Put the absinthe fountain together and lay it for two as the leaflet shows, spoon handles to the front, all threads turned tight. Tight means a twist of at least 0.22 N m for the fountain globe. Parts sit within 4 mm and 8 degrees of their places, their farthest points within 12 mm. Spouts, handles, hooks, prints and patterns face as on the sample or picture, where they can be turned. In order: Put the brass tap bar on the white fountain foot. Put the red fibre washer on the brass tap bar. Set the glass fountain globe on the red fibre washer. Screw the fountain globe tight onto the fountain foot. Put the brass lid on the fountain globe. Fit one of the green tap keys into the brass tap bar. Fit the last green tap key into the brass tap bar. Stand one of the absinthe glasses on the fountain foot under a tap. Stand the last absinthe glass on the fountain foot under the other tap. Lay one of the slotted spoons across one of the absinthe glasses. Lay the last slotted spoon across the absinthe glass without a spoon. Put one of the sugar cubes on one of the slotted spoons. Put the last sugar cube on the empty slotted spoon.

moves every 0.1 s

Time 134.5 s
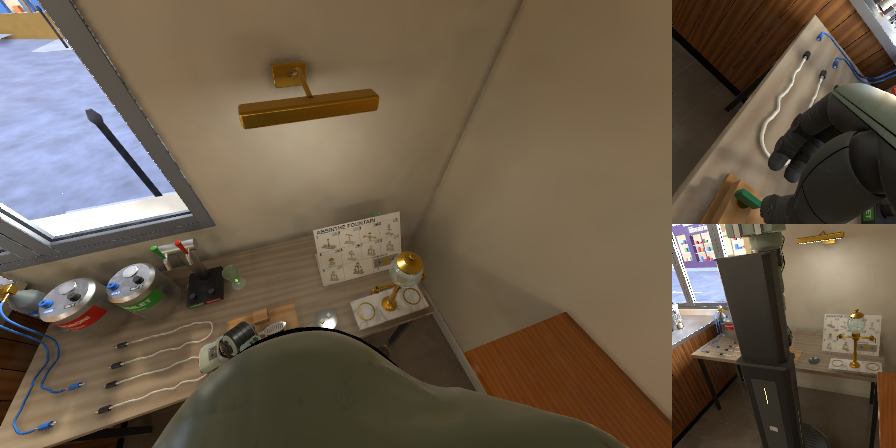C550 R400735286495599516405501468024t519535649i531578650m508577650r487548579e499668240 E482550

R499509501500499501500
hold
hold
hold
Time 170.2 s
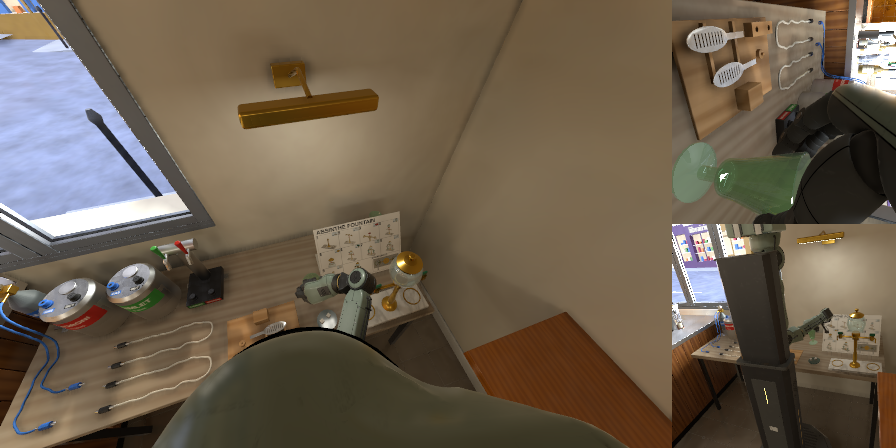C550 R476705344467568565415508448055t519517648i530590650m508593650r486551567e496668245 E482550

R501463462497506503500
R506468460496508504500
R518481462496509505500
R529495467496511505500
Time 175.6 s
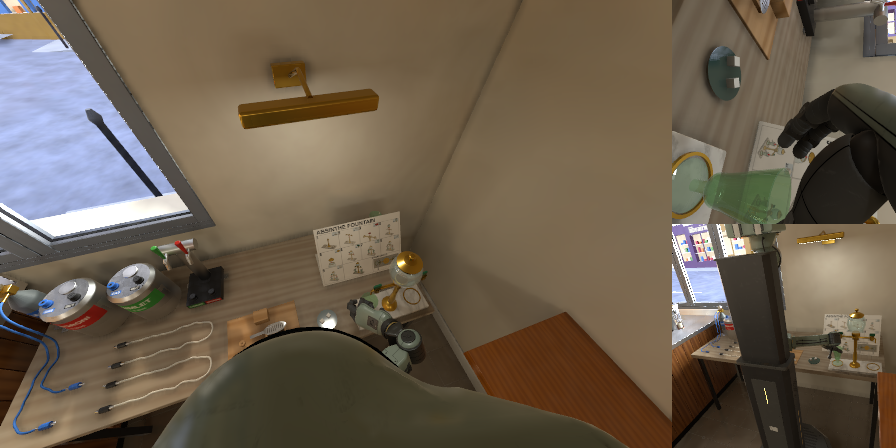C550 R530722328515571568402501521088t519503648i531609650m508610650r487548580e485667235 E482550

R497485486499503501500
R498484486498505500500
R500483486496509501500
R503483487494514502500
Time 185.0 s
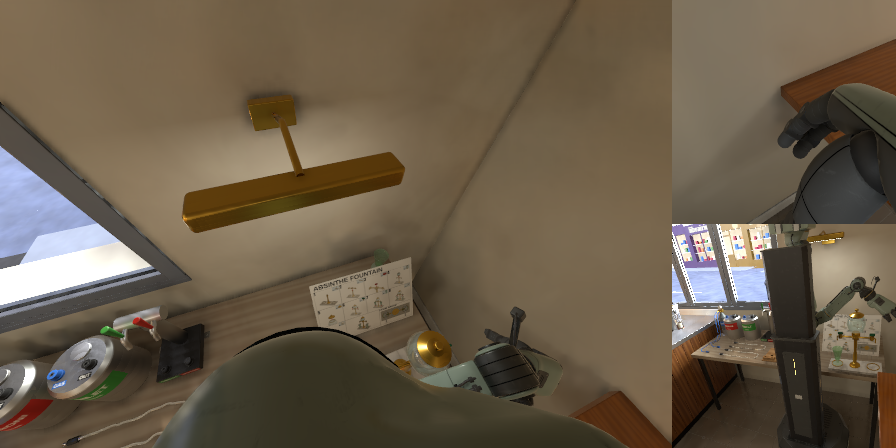C550 R612660283521581554587510451088t519503648i531609650m508610650r487548580e507667246 E482550

hold
hold
hold
hold
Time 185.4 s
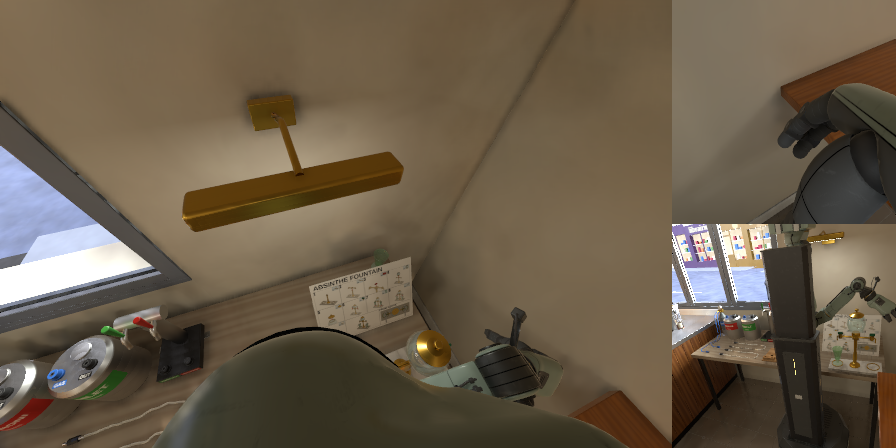C550 R612660283521581554587510451088t519503648i531609650m508610650r487548580e507667246 E482550

R497501507
R493503514
R488505524
R484506532
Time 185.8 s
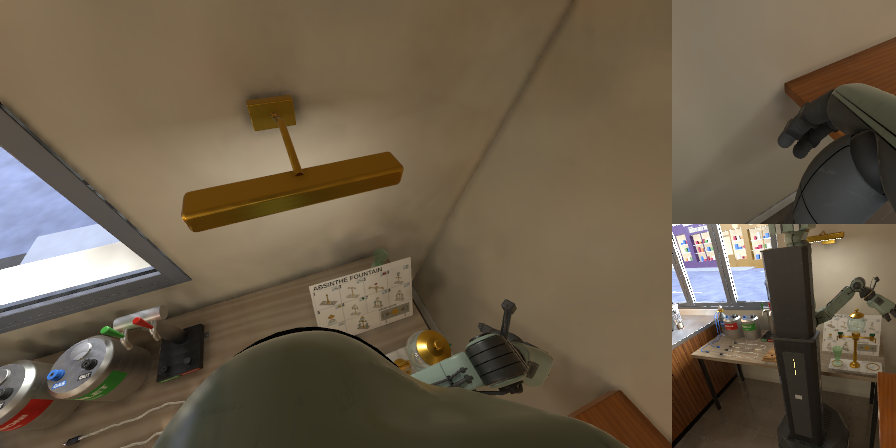C550 R609661289521581554587510451088t519503648i531609650m508610650r487548580e505668247 E482550

R480508540500499501500
R478510544500499502500
R478510546500499502500
R477509545501498501500
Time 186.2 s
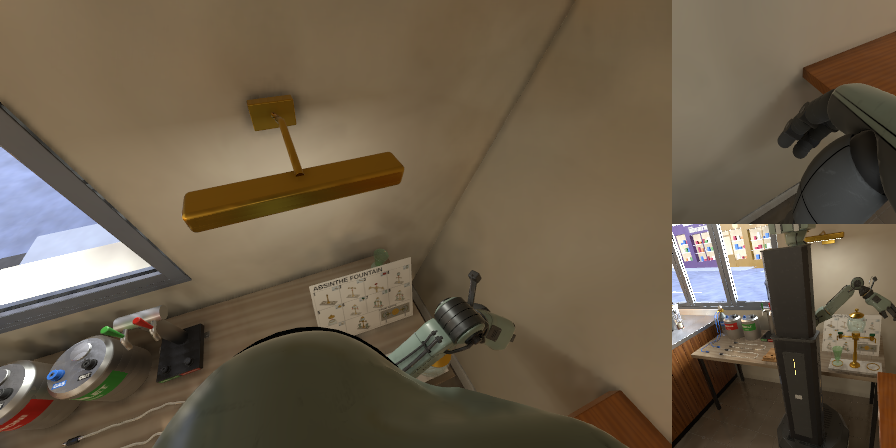C550 R599665308520582554587511452088t519503648i531610650m508610650r487548580e503668248 E482550

R477510545501498501500
R476510545
R476509545
R476509545501499501500
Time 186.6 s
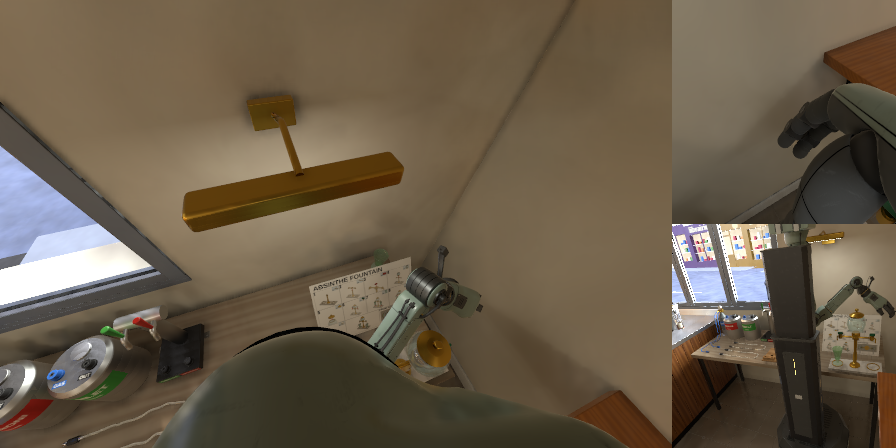C550 R589670328518582554587512453088t519503648i531609650m508610650r487548580e503667252 E482550

R476510545
R476510544
R476509544
R475509544
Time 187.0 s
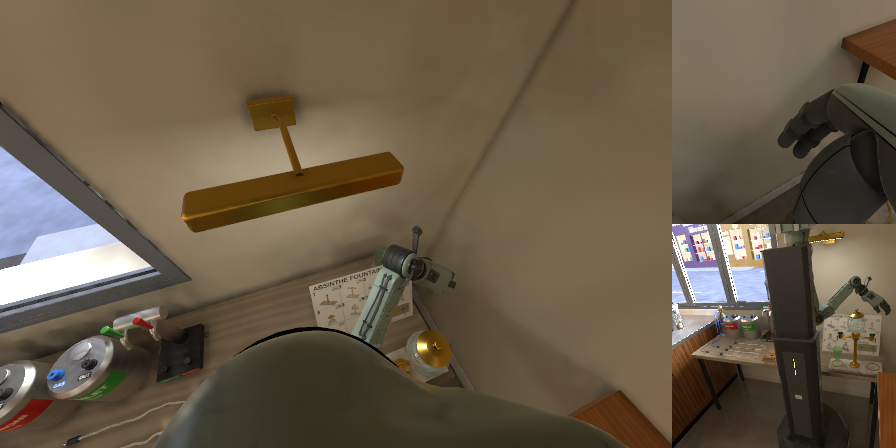C550 R578674348518582555587513453088t519503648i531609650m508610650r487548580e504666260 E482550

R475508545
R474508545
R474508544
R474507544500500499500
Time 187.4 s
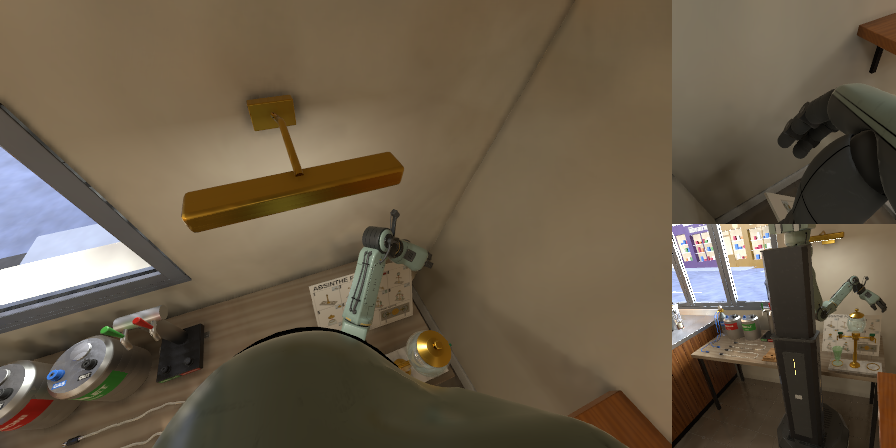C550 R566678367518582555587513453088t519503648i531610650m508610650r487548580e504663272 E482550

R474507544
R474508543500500499500
R476514540
R479523534500500500500
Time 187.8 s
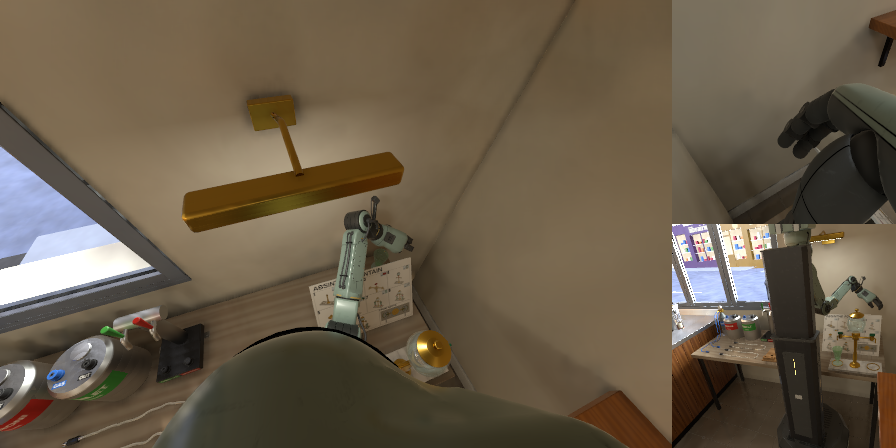C550 R555683386520581554587510452088t519503648i531609650m508610650r487548580e502659285 E482550

R487529521
R495532508
R499533501
R500533499
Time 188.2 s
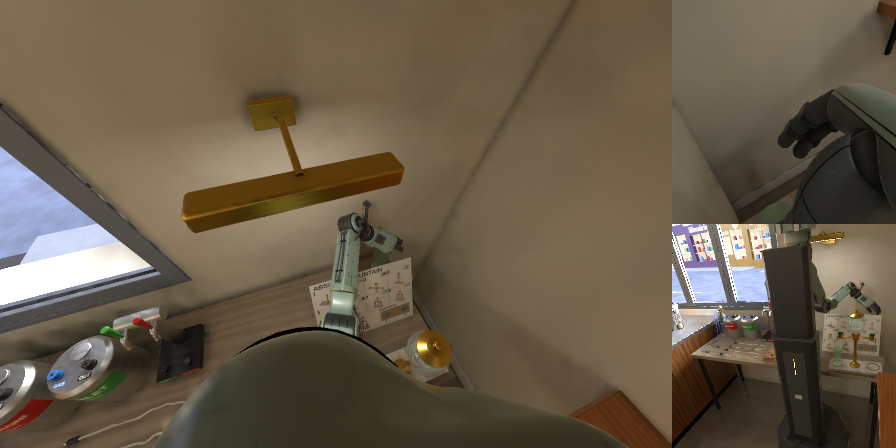C550 R551696392520582554587510452088t519503648i531609650m508610650r487548580e501657288 E482550

R500532499
R500531499
R500531500
R501529500
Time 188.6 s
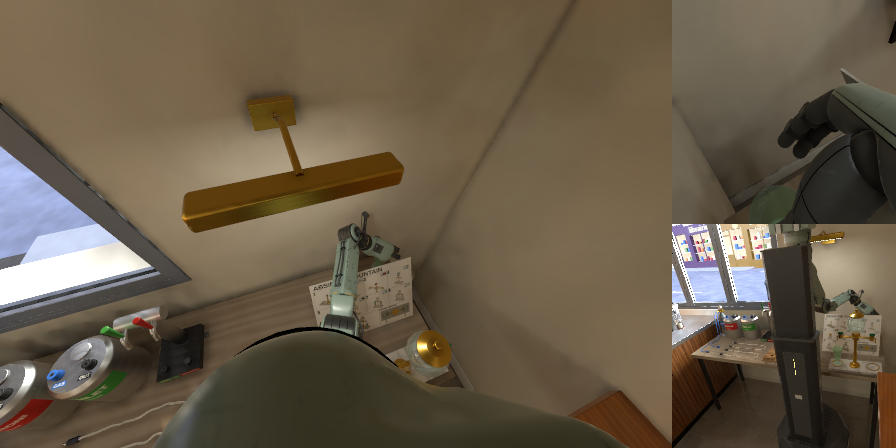C550 R551711392520582554587511452088t519503648i531609650m508610650r487548580e501658288 E482550

R501523499
R500516499
R499508500
R499502500
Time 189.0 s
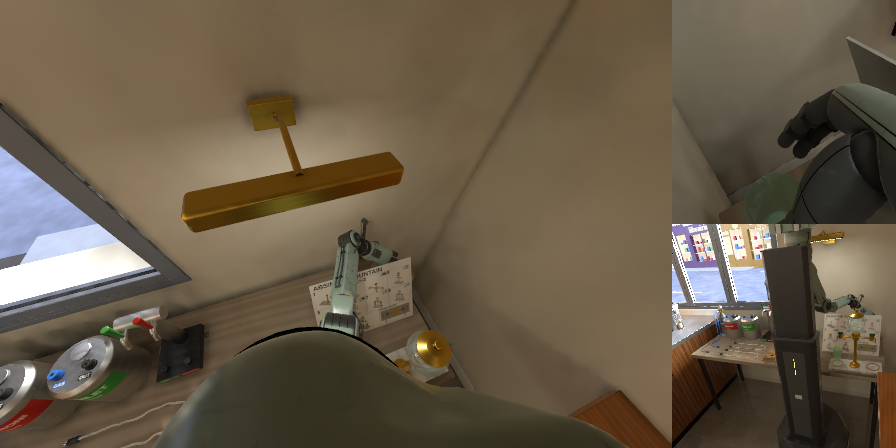C550 R551718392520581555587511452088t519503648i531609650m508610650r487548580e501657288 E482550

hold
hold
R501504501t500501500i500499500m500499500
R501510503
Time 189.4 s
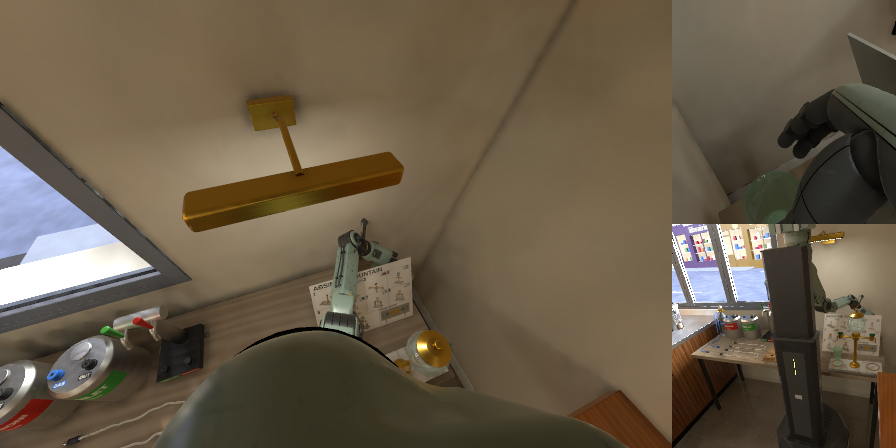C550 R552720393520581555587511452087t519503648i531609650m508609650r487548580e501657289 E482550

R501516504
R501519503
R501518502
R500516500
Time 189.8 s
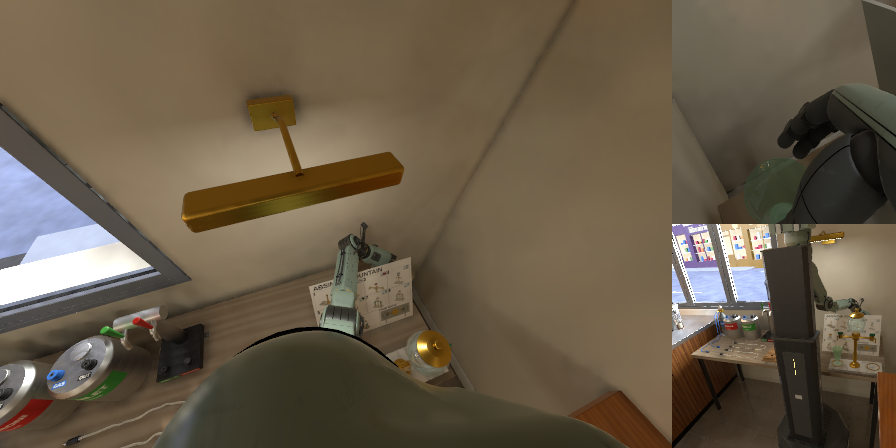C550 R552728394520582554587511452086t519504648i531609650m508609650r487548580e502655292 E482550

R500516499
R500515500
R500512500
R500509500
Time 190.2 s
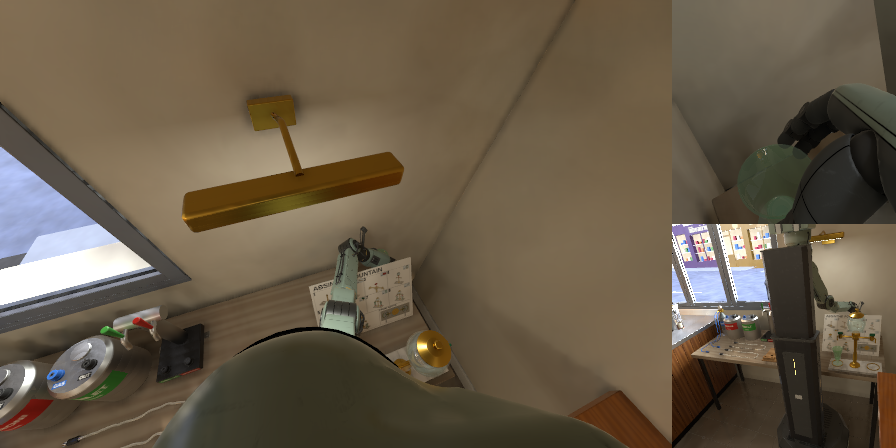C550 R552734394520581555587511452086t519504648i531609650m508609650r487548580e502653295 E482550

R499505500
hold
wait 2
Rt500503500i500497500m500498500
Rt500506500i500494500m500495500
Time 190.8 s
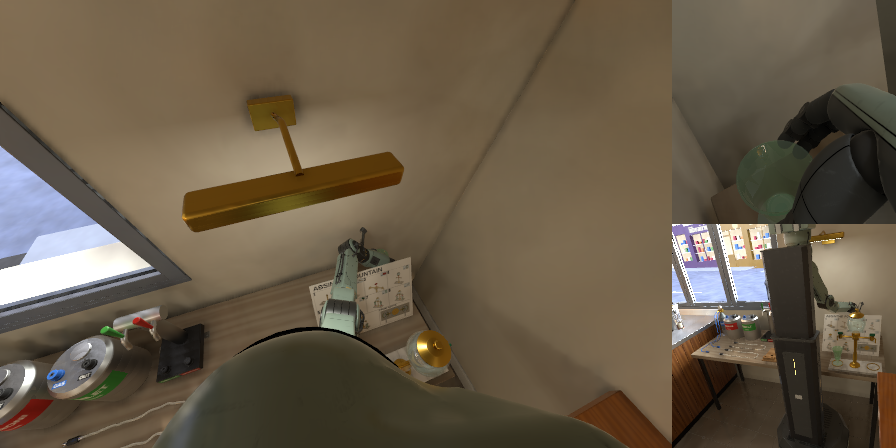C550 R552735394520581555587511452085t519504648i531608650m508609650r487548580e502653296 E482550

Rt500506500i500494500m500495500
Rt500506500i500494500m500495500
Rt500505500i500494500m500495500
Rt500505500i500494500m500495500
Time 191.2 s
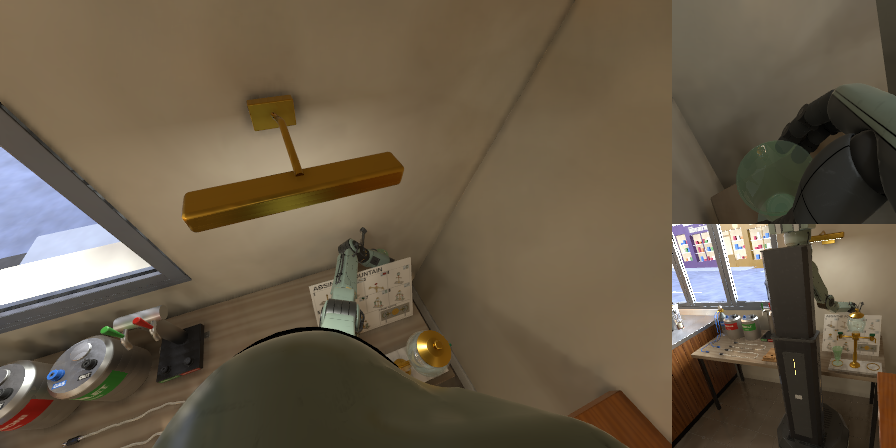C550 R552735394520581554587511452070t519512648i531600650m508602650r487548580e502653296 E482550

Rt500505500i500495500m500495500
Rt500504500i500495500m500495500
Rt500504500i500495500m500495500
Rt500499500i500500501m500495500
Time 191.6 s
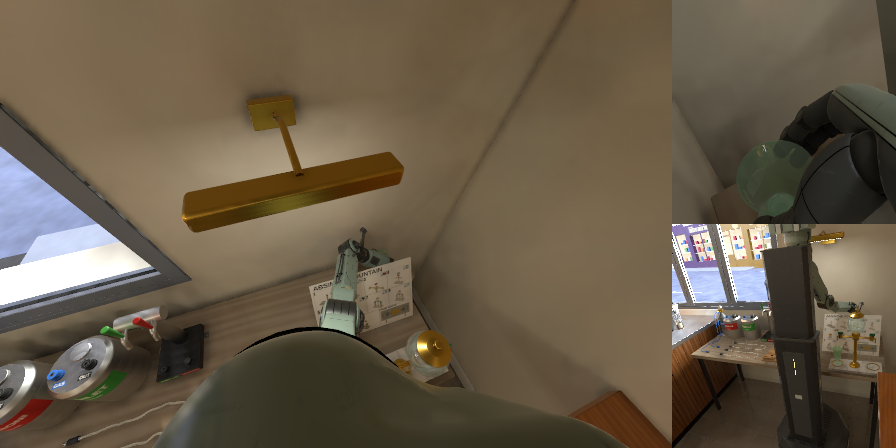C550 R552735394520581554587511452060t519516648i531594650m508595650r487548580e502653296 E482550

Ri500501500m500495500
Rm500495500
Rt500503500i500498500m500499500
R500500500t500508500i500496500m500498499r500500498
Rt501513499i500494499m500496498r500500496
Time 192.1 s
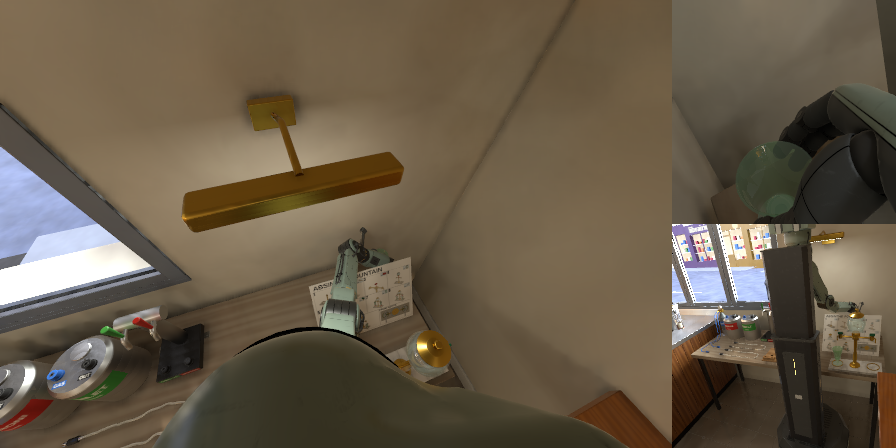C550 R552735394520581555587511452058t519515649i531593650m508592650r487548579e502653296 E482550

Rt501514499i500494499m500495498
Rt501514499i499493499m500493499r500500496
Rr500500497
Rr500500497
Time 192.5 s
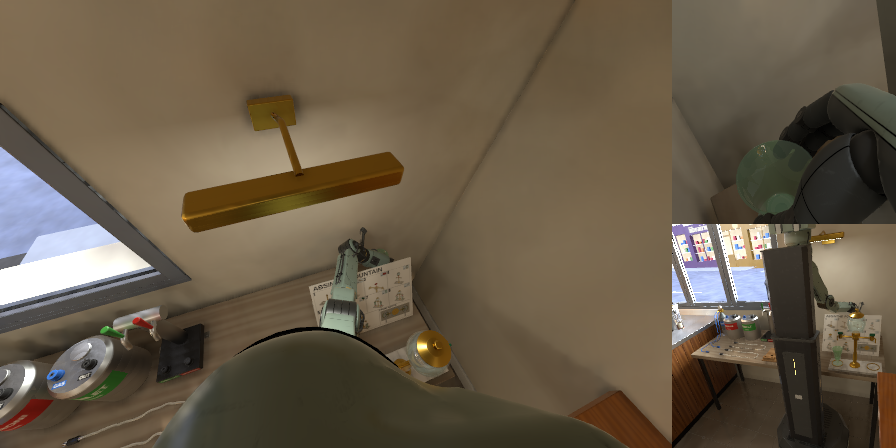C550 R552735394520581554587511452056t520517649i531593650m508591650r487548574e502653296 E482550

Rr500501497
hold
R500499500r500501497
R500495500
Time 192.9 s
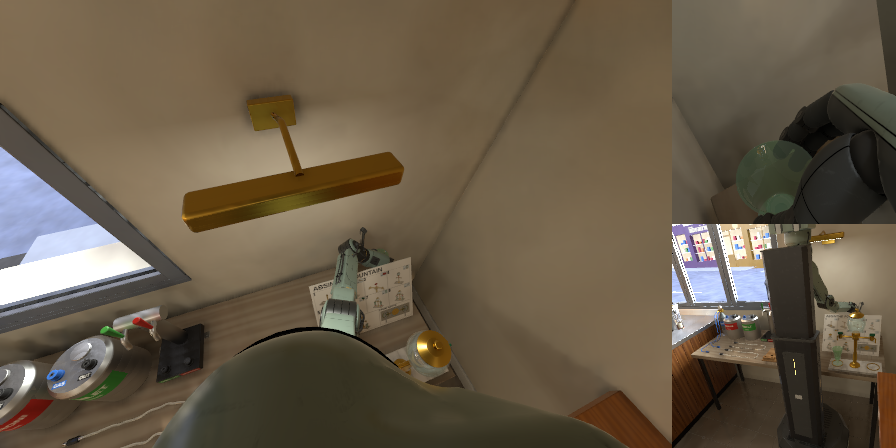C550 R552735394520582554587511452056t520517649i531593650m508591650r487550570e502653296 E482550

R500489500r500501497
R500480500
R500472499
R500467499r500501499
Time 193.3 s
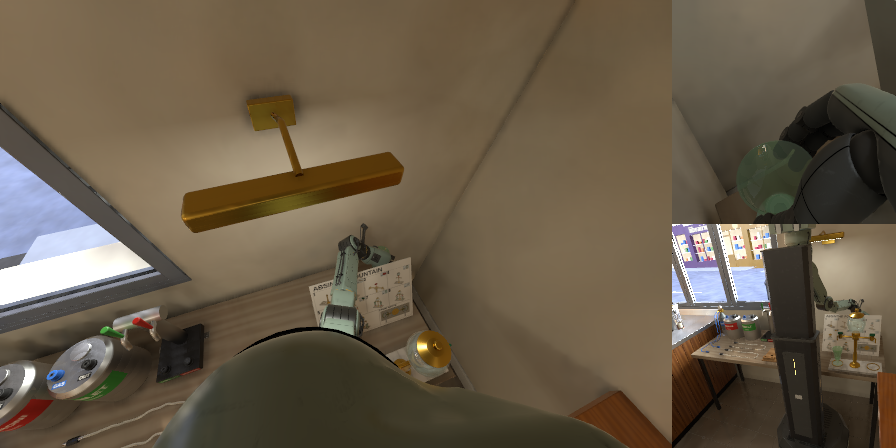C550 R552727393520582554587511452056t519517649i530593650m508591650r487550568e501655292 E482550

R500465500
R500465500
R500465501
R500465500
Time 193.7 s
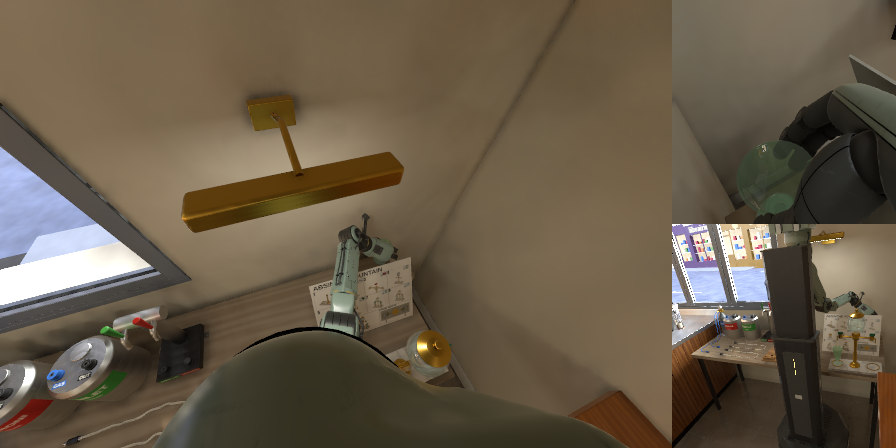C550 R552711394520582554587511452056t519517649i530593650m508591650r487551567e501657289 E482550

R500465500
R500465500
R500464500
R501463499500498500500
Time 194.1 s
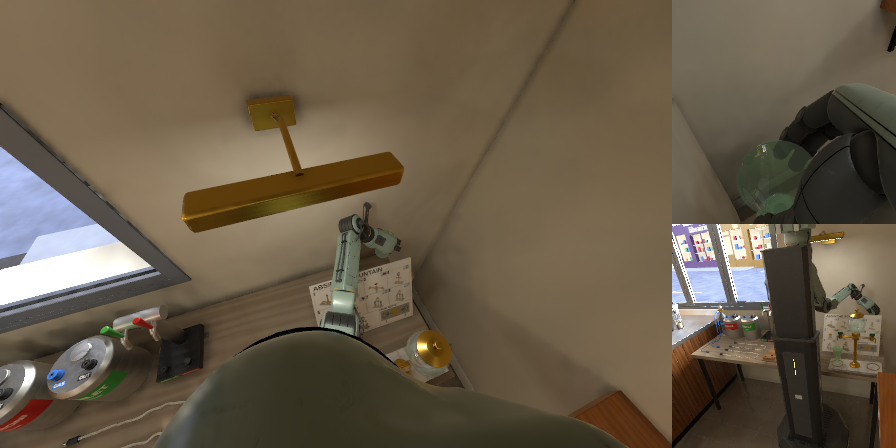C550 R552696393520582554587511452056t519517649i530593650m508591650r487551567e501657289 E482550

R503462496501496500500
R506462490502494500500
R509461485503491501500
R513462479504489502500
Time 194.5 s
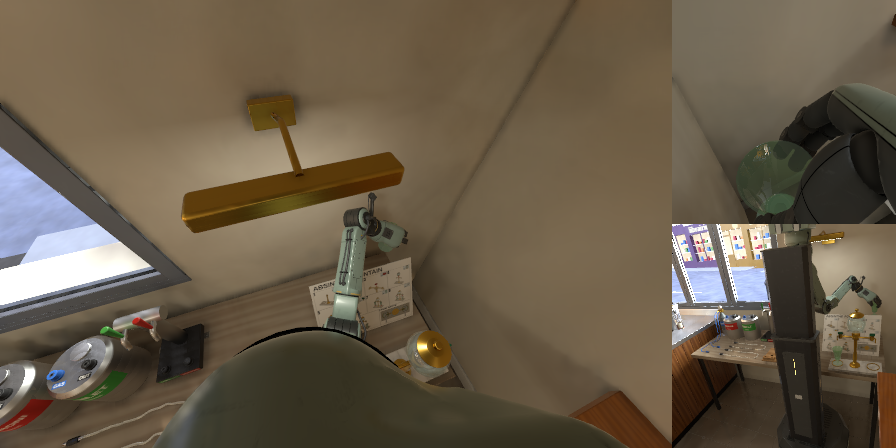C550 R554679390513580558591513461056t519517649i530593650m508591650r487551567e503659285 E482550

R515464474504489502500
R518465469504488502500
R520467465503487502500
R522473460503486502500
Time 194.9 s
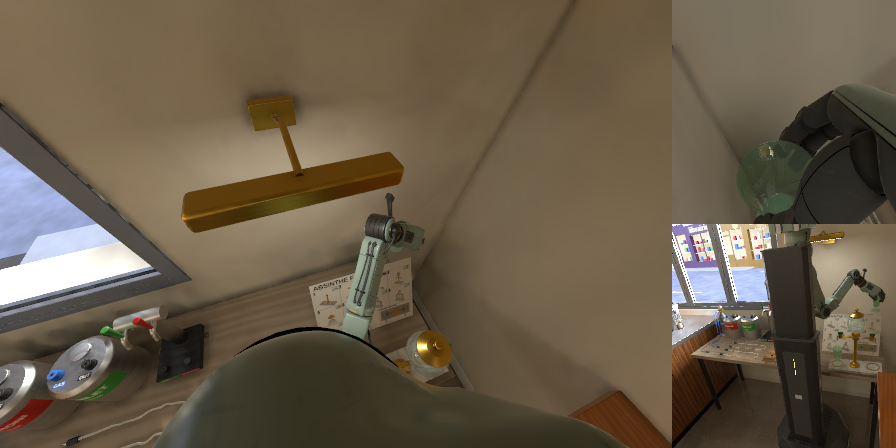C550 R561663377499577563596518480056t519517649i530593650m508591650r487551567e507662275 E482550

R523479457502486502500
R524487455501486502500
R524493455500487501500
R523499454499488500500
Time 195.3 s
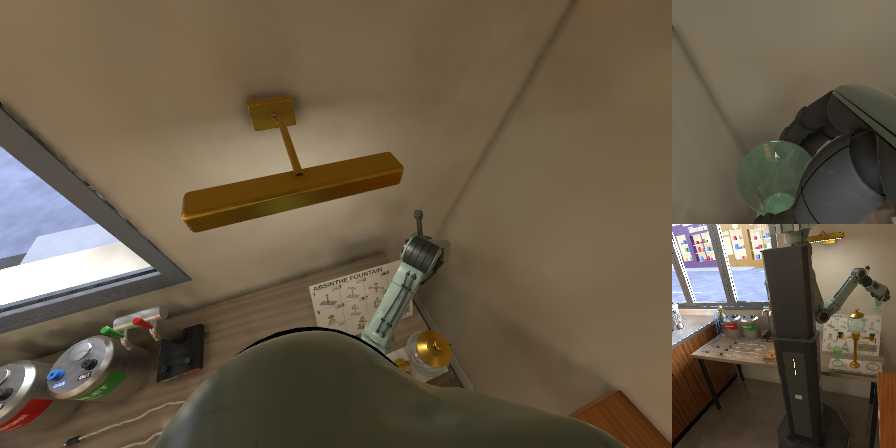C550 R571657357483576563598521501056t519517649i530593650m508591650r487551567e511665264 E482550

R523504455499488499500
R523509455499488499500
R524512455498488498500
R525516456498489498500
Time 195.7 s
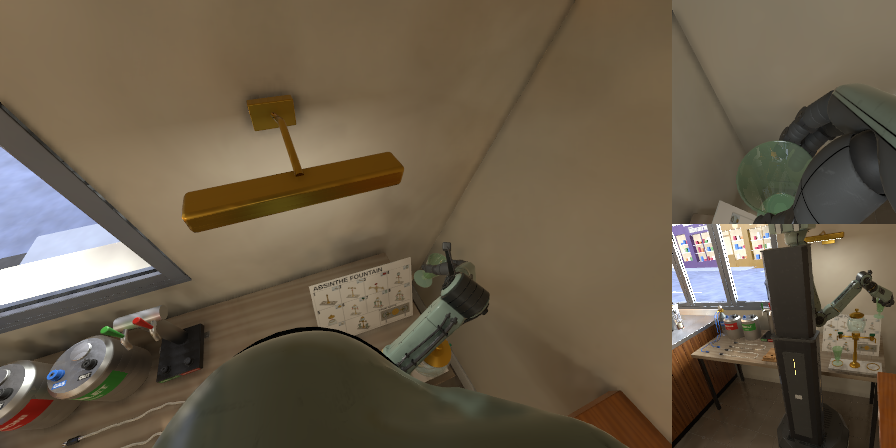C550 R581661337473577557596519520056t519517649i530593650m508591650r487551567e512666255 E482550

R525518457498489498500
R524522459498488498500
R524525460498488498500
R525527462499488497500
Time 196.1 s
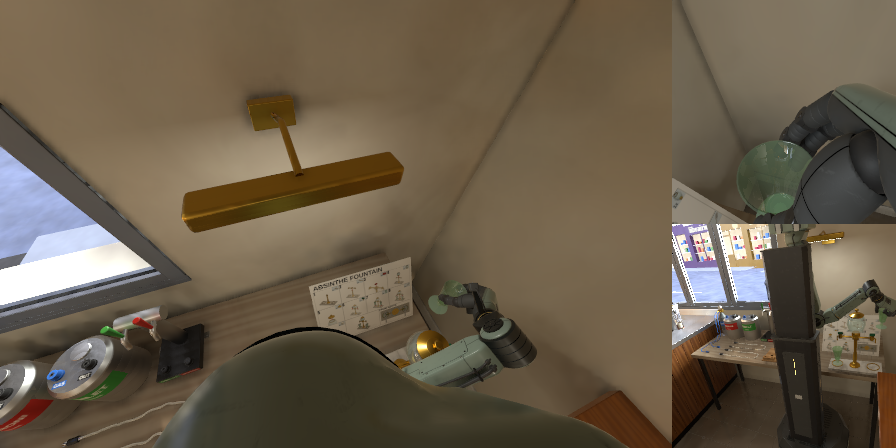C550 R592671318465579550592517536056t519517649i530593650m508591650r487551567e515666250 E482550

R524529464499488497500
R522533465499488498500
R521535466499488498500
R519536467499488497500
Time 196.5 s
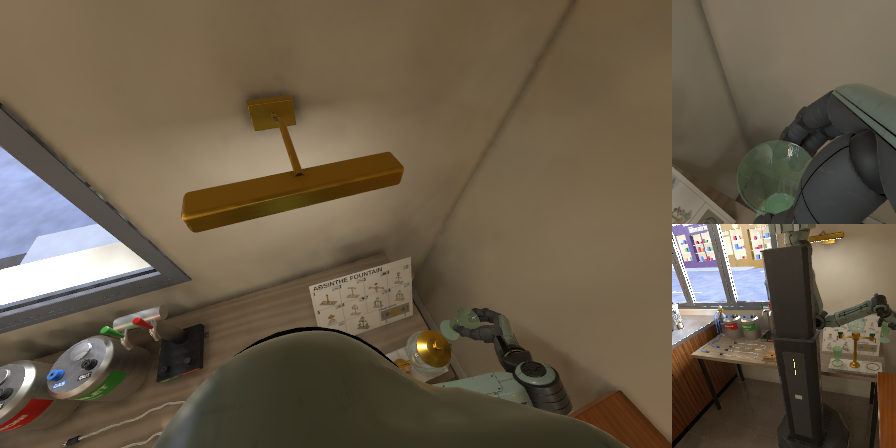C550 R602685303459581543584514553056t519517649i530593650m508591650r487551567e521665246 E482550

R516537467499487497500
R513538467500487498500
R510538467500488499500
R506538469500488499500
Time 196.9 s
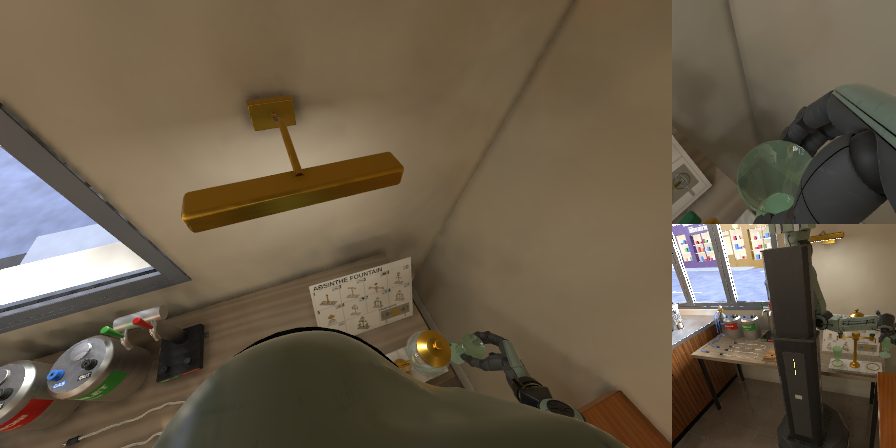C550 R607702288453581535572512568056t519517649i530593650m508591650r487551567e529662243 E482550

R501537473500487499500
R493535483500488499500
R486530494500489499500
R485521503499492499500
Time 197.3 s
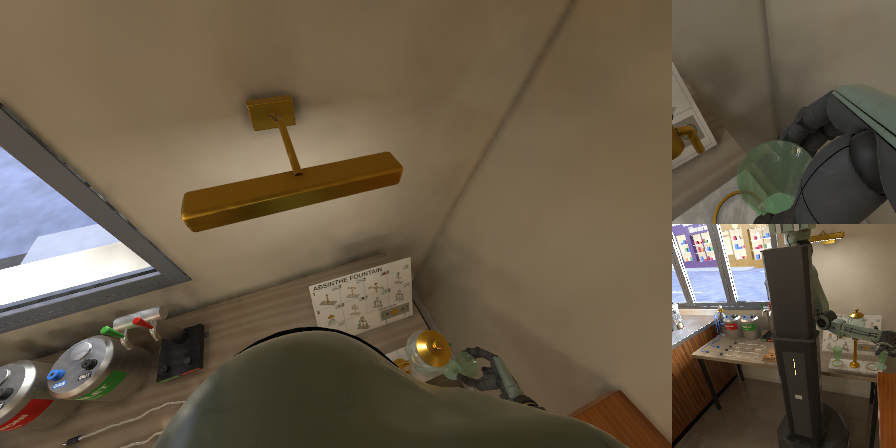C550 R605718280448581527558510581056t519517649i530593650m508591650r487551567e534660241 E482550

R487510508t500513498
R492503506500499500500
hold
R500499500
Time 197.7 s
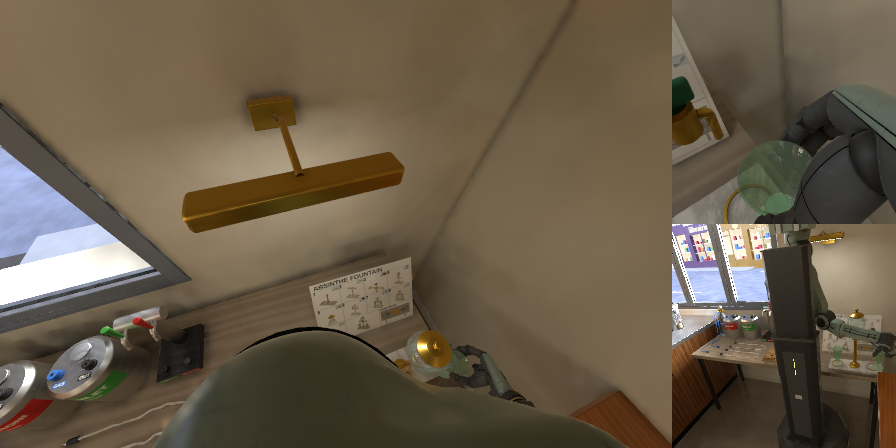C550 R601721282448582525555511583056t519517648i530593650m508591650r487551567e533661242 E482550

hold
hold
R496500504
R491501508
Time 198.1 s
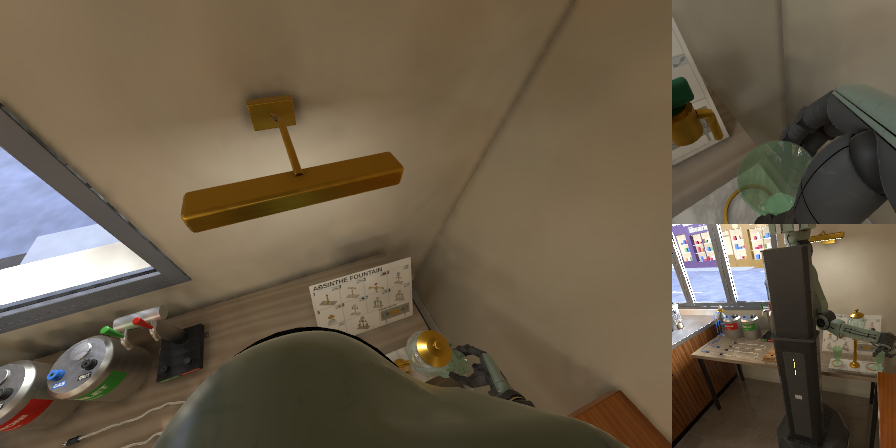C550 R601721282448581525555511583056t519517648i530593650m508591650r487551567e532661242 E482550

R485504513499500499500
R482505517
R481508517500499499500
R483509515
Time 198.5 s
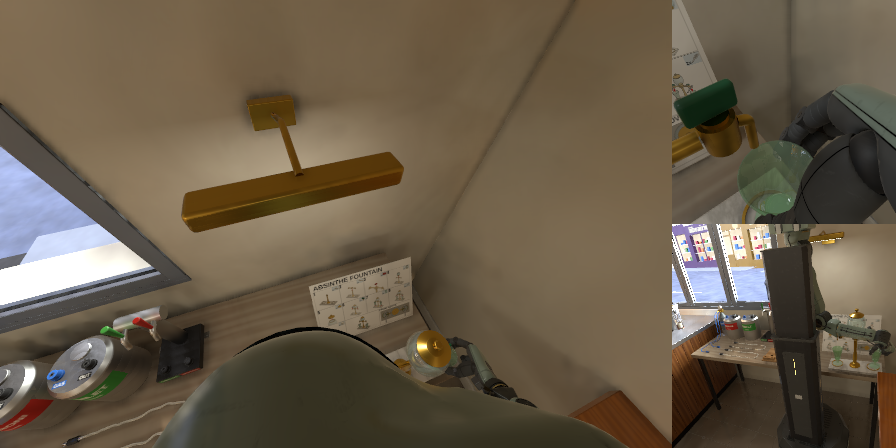C550 R593724289449582523555511583056t519517648i530593650m508591650r487551567e525664244 E482550

R489510510500500499500
R496510504
R500509501
R500508500
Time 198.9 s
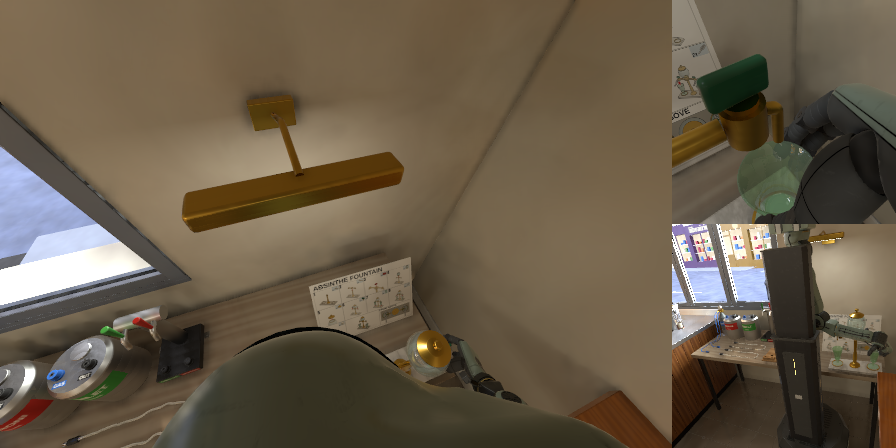C550 R590729292449583523555511583056t519517648i530593650m508591650r487551567e522664245 E482550

hold
R500501499
hold
hold
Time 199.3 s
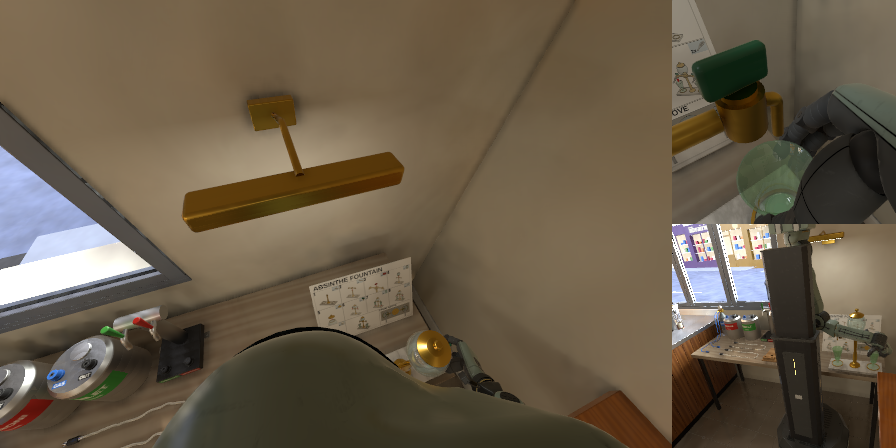C550 R591730292449583523555510583056t519517648i531593650m508591650r487551567e522664245 E482550

R500501500t501511499i500495500m500495499
Rt500505500i500498500m500498500
Rt499500500i500501500m500501500
Rt499500500
Rt500499500i500501500m500501500
Ri500501500m500501500
Rt500498500i500503500m500503500
Rt500495500i500506500m500507500r500499502
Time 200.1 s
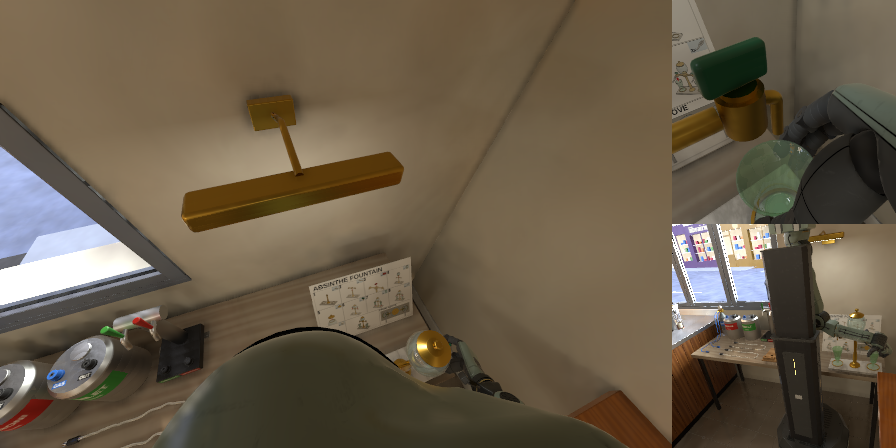C550 R590730292449583523555510583061t519514649i531595650m508594650r487551567e522664245 E482550

Rt500492500i500509500m500510500r500498506
Rt500494500m500509500r500499506
Ri500504500r500499507
Rt501500500r500499506
